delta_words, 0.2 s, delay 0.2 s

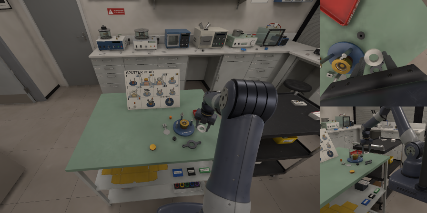R 258 603 508, 0 100 0, 85 0 -52, 53. Base. Head 2 40. Camera 674, 0 65 76, 100 0 0

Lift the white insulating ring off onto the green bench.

R right 22 down 47 near 12 tipaway 0 close 8 B500500500
